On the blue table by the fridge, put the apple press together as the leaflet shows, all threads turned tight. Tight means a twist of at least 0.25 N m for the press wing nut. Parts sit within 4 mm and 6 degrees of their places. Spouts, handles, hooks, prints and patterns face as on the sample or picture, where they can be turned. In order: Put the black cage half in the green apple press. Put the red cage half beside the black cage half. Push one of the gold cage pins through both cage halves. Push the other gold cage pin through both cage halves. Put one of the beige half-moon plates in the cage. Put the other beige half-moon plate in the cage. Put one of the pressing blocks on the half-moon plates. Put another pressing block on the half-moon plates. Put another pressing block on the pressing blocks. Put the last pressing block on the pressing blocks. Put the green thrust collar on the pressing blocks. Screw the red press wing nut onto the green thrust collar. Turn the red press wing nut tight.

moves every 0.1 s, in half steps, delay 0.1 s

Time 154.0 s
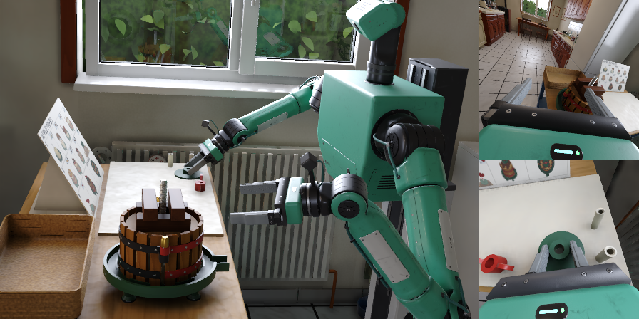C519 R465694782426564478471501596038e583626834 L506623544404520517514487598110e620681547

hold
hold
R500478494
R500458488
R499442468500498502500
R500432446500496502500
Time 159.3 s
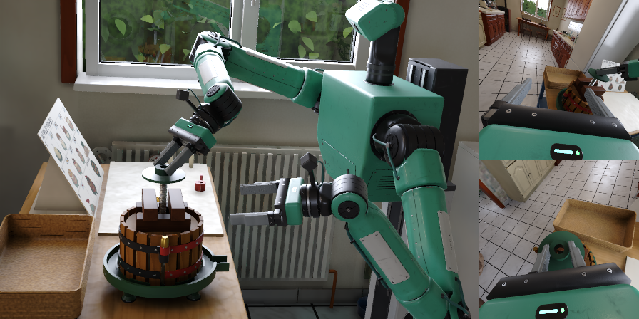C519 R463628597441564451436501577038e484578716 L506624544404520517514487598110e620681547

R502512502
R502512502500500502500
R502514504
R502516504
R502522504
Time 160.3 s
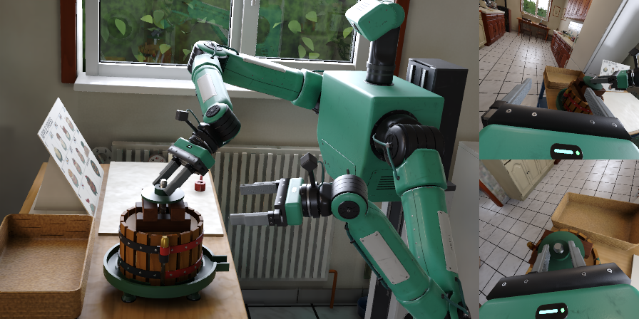C519 R463640597441564451436500577038e482584714 L506624544404520517514487598110e620681547

R502502502
hold
hold
R502500502500500500511
hold
hold
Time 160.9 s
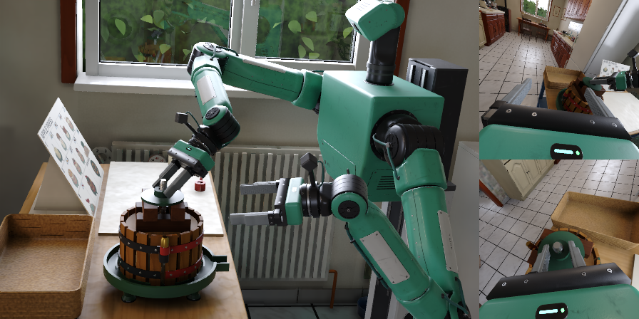C519 R463641597441564451436501577048e482585714 L506624544404520517514487598110e620681547

R500498504
R504488506
R512472510
R517462529502498500500
R522460555506494498500
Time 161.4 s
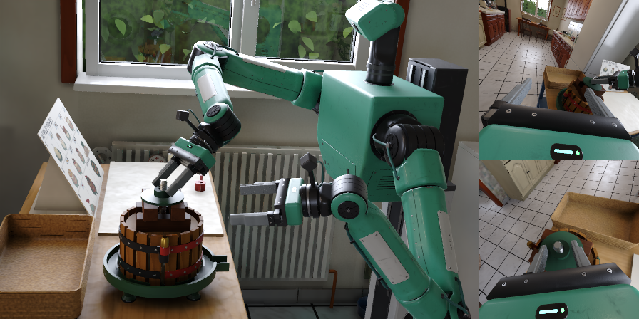C519 R465637598441564451436500577049e482582717 L506624544404520517514487598110e620681547

R524470579510490494500e500466570
R519488595512488492500e499474584
R517506603514486492503e499488592
R515516607516484493500e503494596
R513522606518484491500e507498596
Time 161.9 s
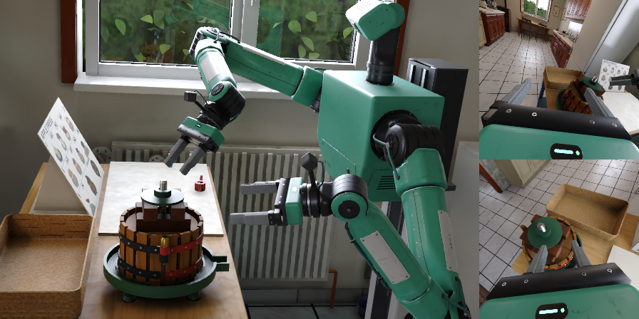C519 R470634622450572452428496569052e482576741 L506624544404520517514487598110e620681547

R513526606518484491500e509504594
R511528606516484491500e513510594
R511530606516484491500e519510593
R511532606516484493500e523512589
R511530604516484493500
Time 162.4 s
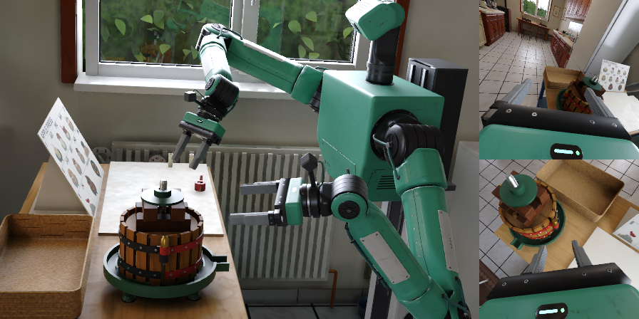C519 R472641650463583458418492556052e487578767 L506624544404520517514487598110e620681547

R509532604518484491500
R509532604518484491500
R509532604516484493503e538522577
R509532604516484493500e542518575
R509530604516486493500e544522571
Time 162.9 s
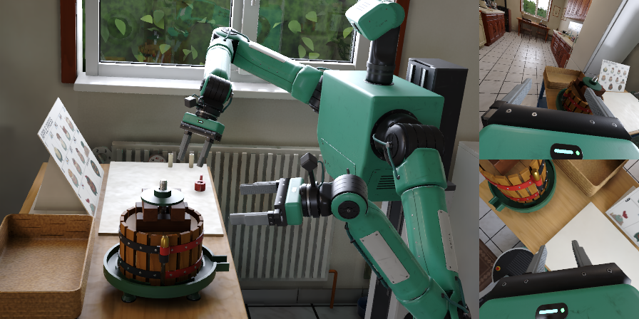C519 R474650679475591466409490541055e497584791 L506624544404520517514487598110e620681547

R509530604516486491500e546524567
R509532604518484491500
R509532604518484493500
R509534602516484493500
R509536602516484493500
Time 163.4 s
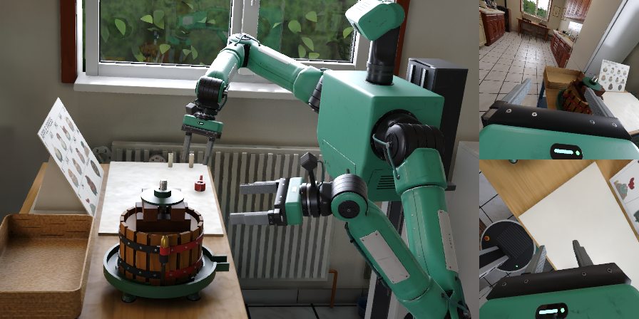C519 R476660708486597478404492526055e511592810 L506623544404520517514487598110e620681547

R509536602516484493503e553524548
R509538600516484493500e551522542
R507542598516486493500e545526533
R507548596516486493500
R507550584514488494500
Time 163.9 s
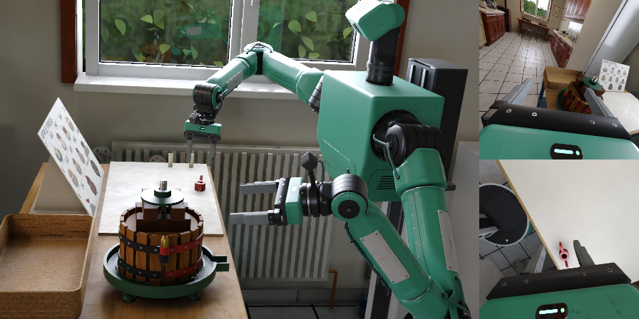C519 R478671736496600492401497511058e526600821 L506623544404520517514487598110e620681547

R506552568512490496500
R503546546508492496500
R503536524504496498500
R502522510
R502508502
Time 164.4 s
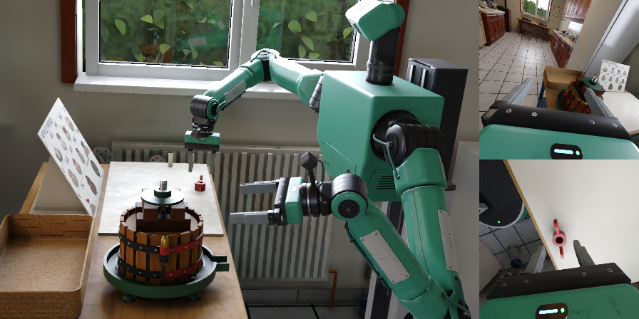C519 R479684749500600499400500503058e530604824 L506623544404520517514487598110e620681547

hold
hold
hold
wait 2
R502498496
hold
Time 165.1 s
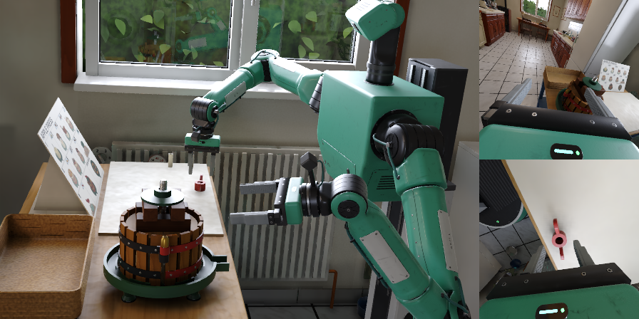C519 R479684749500600499400500503058e530604824 L506623544404520517514487598110e620681547

hold
hold
R502520500502500500500
R500540500
R500546502
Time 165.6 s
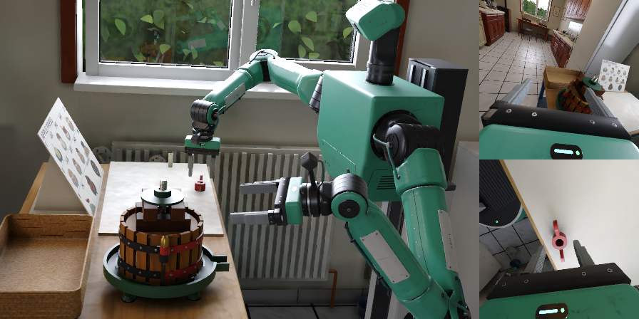C519 R479689749500600500400500503058e528604823 L506623544404520517514487598110e620681547

R502542502e488516496
R502532500e492520498
R502522500
R502508500
hold
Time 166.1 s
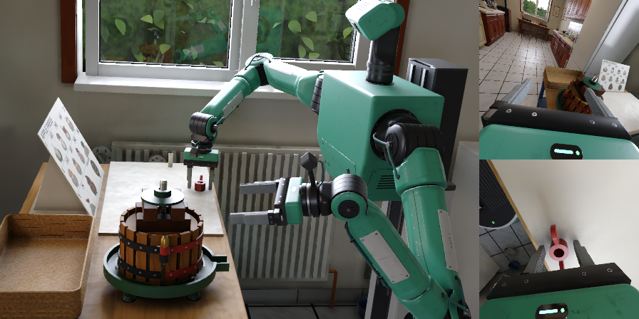C519 R479697749500600500400500503058e526607822 L506623544404520517514487598110e620681547

R502498500500500500460
R502498500500500500460
R502500500500500500460
R502498500500500500465
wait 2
R502480496
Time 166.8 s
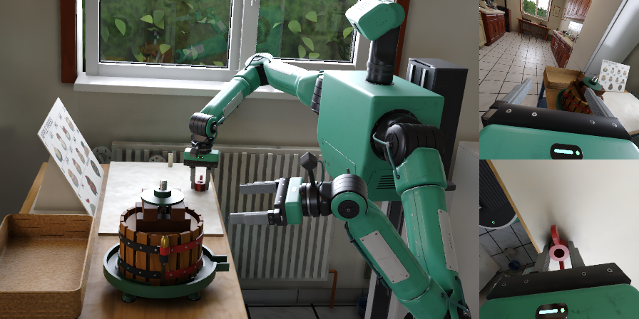C519 R479697749500600500400500503035e526607822 L506623544404520517514487598110e620681547

R500458488500498500500
R497440466500496500500
R496430444500494500500
R494430426500492500500
R493434414500492500500e434468450
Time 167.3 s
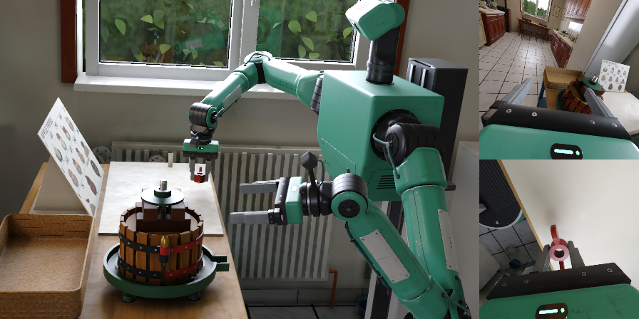C519 R478683740500600500400500500035e520604818 L506623544404520516514487598110e620681547

R493440408500490500500e428464440
R493444406500490500500e430466436
R493446404500490500500e430470428
R493450404500490500500e434466422
R493452404498490500500e441466418
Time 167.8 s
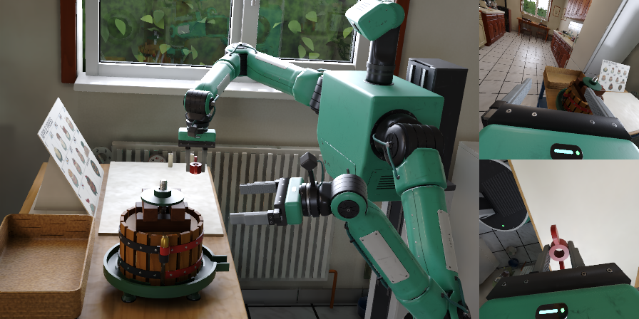C519 R476668714500600501400500490035e500594799 L506623544404520516514487598110e620681547

R491452402498490502500e447470418
R491454402500490502500e449472410
R493456402500490500500e455472409
R493454402498490500500e461474409
R491452402498488500500e467476407
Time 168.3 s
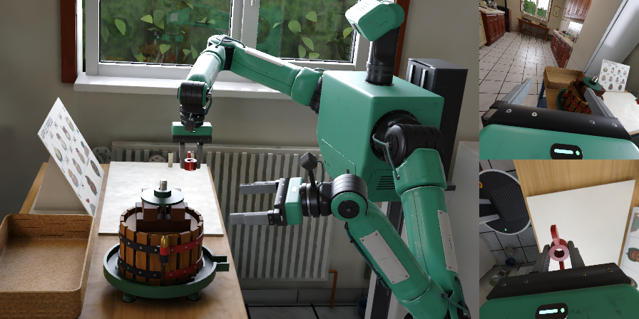C519 R473656686500600500402500481035e487586774 L506624544404520516514487598110e620681547

R491454402500488500500e471478405
R493454402500490502500e477478403
R493454402498490502500e483480403
R491454402498490500500e489482404
R491456404500490500500
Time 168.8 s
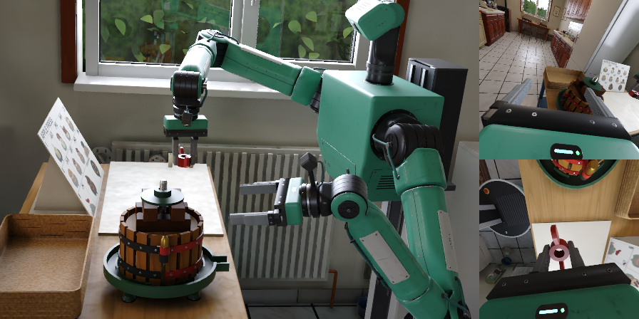C519 R471644658500600500404500471035e482580747 L506624544404520516514487598110e620681547

R493456404500490502500
R493456404498490502500
R491456402498488500500
R491458402498488500500
R491462400498490502500
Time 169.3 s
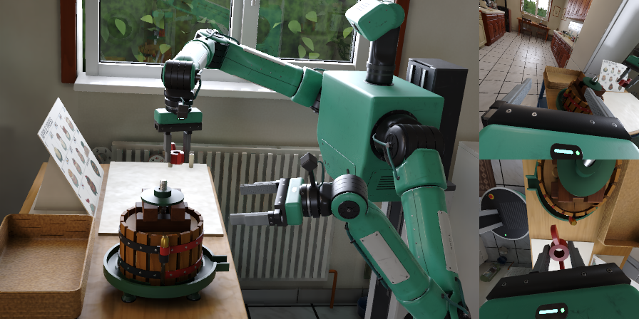C519 R468632630501600500408501461035e483577719 L506624544404520516514487598110e620681547

R491468400500490502500
R491472400500488502500
R493486410498490502500
R494502426498492502500
R495516454
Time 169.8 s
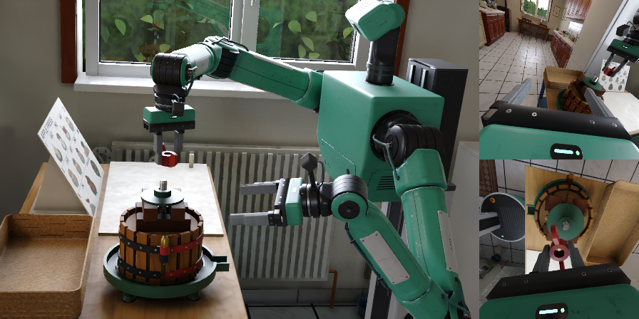C519 R466626603500600500412500452035e492579690 L506624543404520516514487598110e620681547

R497522480500498502500
R498514498
hold
hold
hold
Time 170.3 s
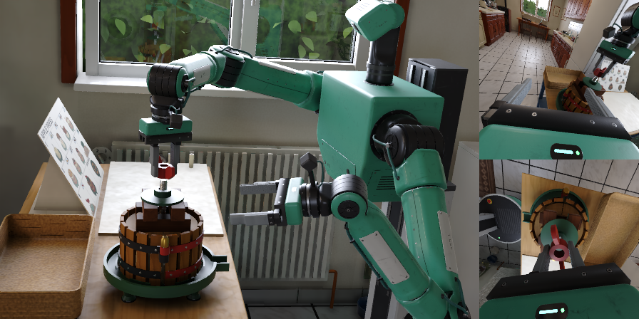C519 R465630598500600500413500450035e494582687 L506623544404520517514487598110e620681547

hold
hold
R502498506
R502498508
hold
hold
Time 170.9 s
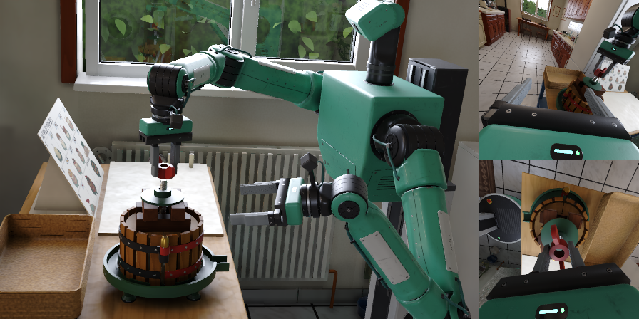C519 R465630598500600500413500450035e493582688 L506624544404520517514487598110e620681547

hold
R502502500
R502508500498500498500
R502510502
R502506504
R502506502
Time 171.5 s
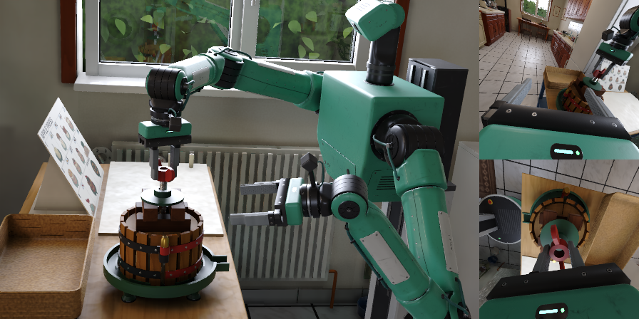C519 R465633598501600499413500450035e493583688 L506624544404520517514487598110e620681547

R502506502
R502506502
R502506504500502500500
R502502502500520500500
R502500504500542500500e504494492
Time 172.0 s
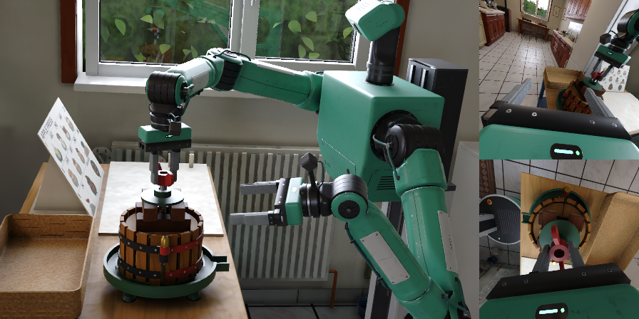C519 R465635598501600499412500453035e493584688 L506623544404520517514487598110e620681547

R502500504500568500500
R502500504500586500500
R502500504500594500500
R502500504500596500500
R502500504500596500500
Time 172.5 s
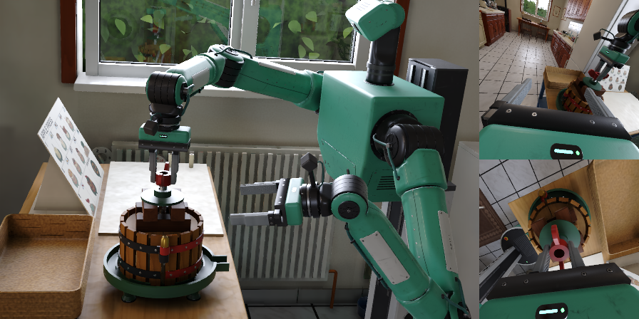C519 R465635598500600499403501524035e493581688 L506624544404520517514487598110e620681547

R502500504500594500500
R504500504502596500500
R504500502502596500500
R504500502502594500500
R504500502502594500500
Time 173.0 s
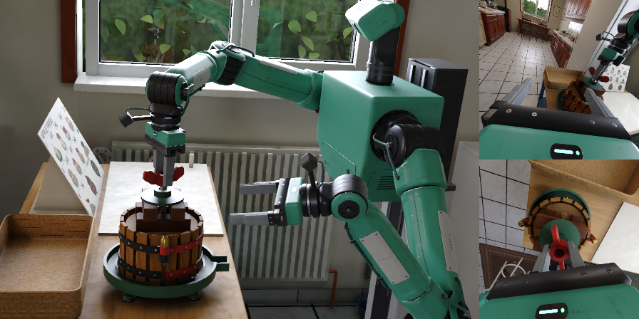C519 R465635598500600499460501592035e494579687 L506624544404520517514487598110e620681547

R504500502502596500500e510492488
R504500502502596500500
R504500502502596500500
R504500502502596500500
R504500502502594500500
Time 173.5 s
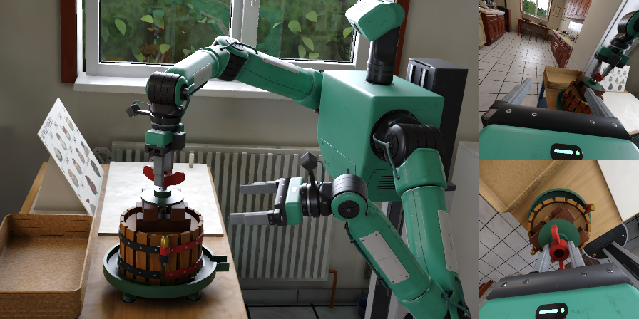C519 R465635598500600499549501587035e496575687 L506624544404520517514487598110e620681547

R504500500500592500500
R504500500500576500500e510492486
R504500500500554500500
R502500500500528500500
hold
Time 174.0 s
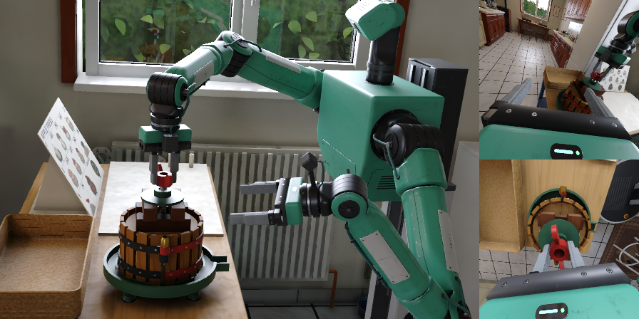C519 R465635598500600500593501536035e498573686 L506623544404520517514487598110e620681547

hold
R502500500500500498513
R502498502
R502482502
R504464502
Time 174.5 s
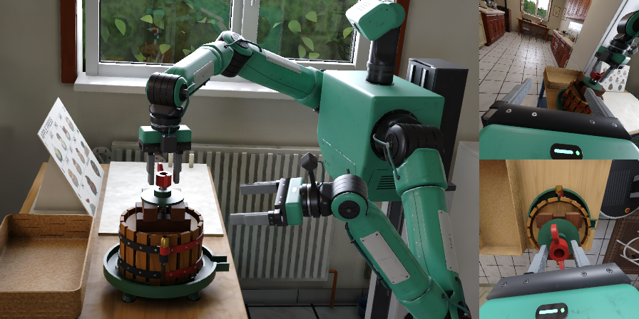C519 R465635598500600500594500535048e498572686 L506624543404520517514487598110e620681547

R512464506
R522472511500500500492
R532484515
R539492517500500500468
R536498515
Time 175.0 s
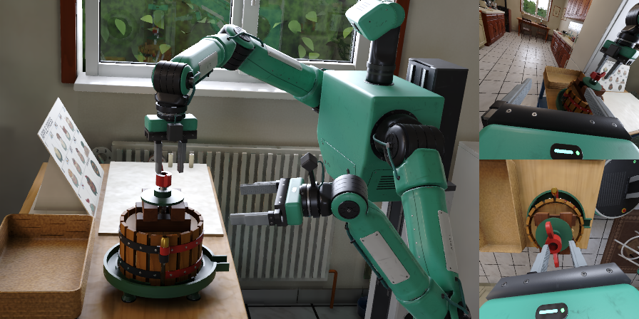C519 R470628600500600500594500535029e498566690 L506624544404520517514487598110e620681547

R528498507500496500481
R515498480500484500500
R501500456500472500500
R486506448500468500500
R469510453498466500500
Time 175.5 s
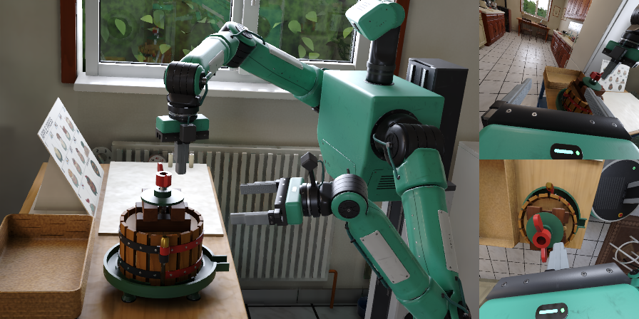C519 R474629594500600500588500548000e501571682 L506624544404520517514487598110e620681547

R455512471498466500500
R444514488500466500500
R442512508500466500500
R447510526500466502500
R461504547498466502500
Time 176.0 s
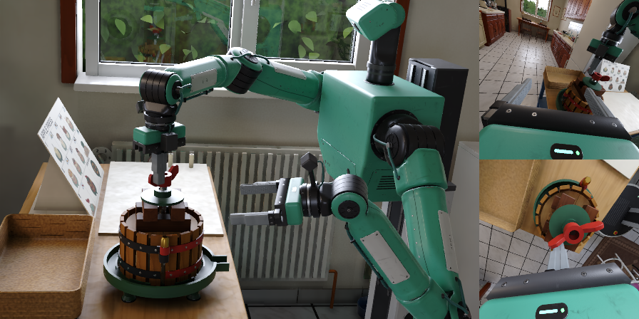C519 R460632589501600500567499574000e504582672 L506624543404520517514487598110e620681547

R474500559498466502500
R492496564500468502500
R514498562500468500500
R536498551500466500500
R549498540500466500500
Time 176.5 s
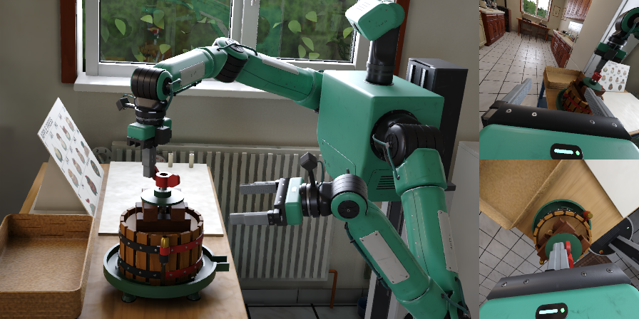C519 R457633604500600500541500591000e493574693 L506624544404520517514487598110e620681547

R557498522500466500500
R562498502500466498500e504484508
R559500480500466498500e511494482
R547498463500466500500
R532500451500466500500
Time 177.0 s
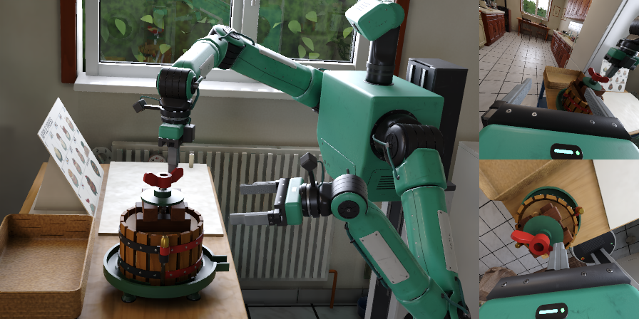C519 R472633604500600500509500600000e494571694 L506623544404520517514487598110e620681547

R512500444500466500500
R492500446500466500500
R474500451500468500500
R457498465500468500500
R447498482500466500500
